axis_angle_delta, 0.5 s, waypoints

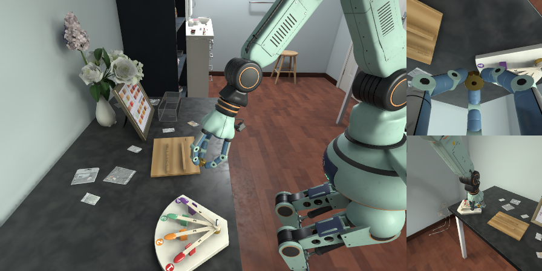R 453 257 855, 34 25 -91, -33 94 14, 21, tips 0 -19 147, 16 9 146, -16 9 146. Base. Camera 348 760 1256, 17 -83 -53, -98 -21 1

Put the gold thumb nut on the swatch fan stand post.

position: -5.2 10.7 -0.7; rotation: -0.30 0.00 0.95 42.4; gripper: 0.6; thumb: 0.0 1.1 -0.5; index: -1.2 -0.7 -0.6; middle: 1.2 -0.8 -0.7
base: -0.1 0.0 0.0
